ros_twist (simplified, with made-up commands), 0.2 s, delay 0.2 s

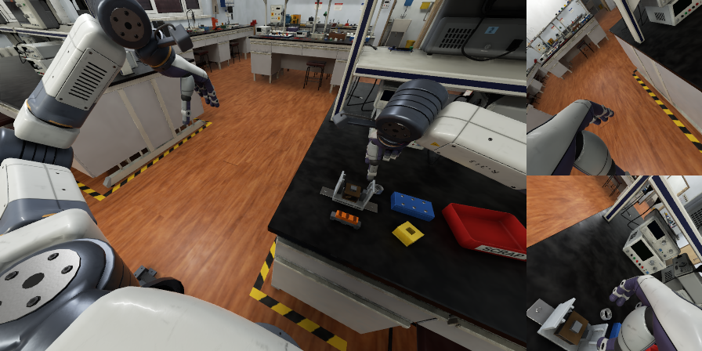R 573 -70 131, 0 -16 -99, 100 0 0, 57, tips 15 11 125, 24 83 126, 7 83 125, -10 41 65, -22 39 59. L 466 392 241, 0 0 -100, -100 0 0, 96, tips 15 12 123, 21 -106 124, 4 -106 125, -13 -107 122, -28 -104 102. Base. Camera 123 36 449, 64 32 -70, 44 -90 0

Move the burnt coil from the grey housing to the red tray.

right_twist: {linear: {x: -0.010, y: 0.007, z: -0.161}, angular: {x: -0.04, y: 0.01, z: 0.00}}
right_gripper: {position: 0.055}
right_thumb: {thumb_x: 0.000, thumb_y: 0.012, thumb_z: 0.000}
right_index: {index_x: 0.000, index_y: -0.014, index_z: 0.001}
right_middle: {middle_x: -0.002, middle_y: -0.015, middle_z: 0.000}
right_ring: {ring_x: 0.000, ring_y: 0.000, ring_z: 0.000}
right_little: {little_x: 0.000, little_y: 0.000, little_z: 0.000}
left_twist: {linear: {x: 0.000, y: 0.000, z: 0.000}, angular: {x: 0.00, y: 0.00, z: 0.00}}
left_gripper: {position: 0.096}
left_thumb: {thumb_x: 0.000, thumb_y: 0.000, thumb_z: 0.000}
left_index: {index_x: 0.000, index_y: 0.000, index_z: 0.000}
left_middle: {middle_x: 0.000, middle_y: 0.000, middle_z: 0.000}
left_ring: {ring_x: 0.000, ring_y: 0.000, ring_z: 0.000}
left_little: {little_x: 0.000, little_y: 0.000, little_z: 0.000}
cmd_vel: {linear: {x: 0.000, y: 0.000}, angular: {z: 0.00}}
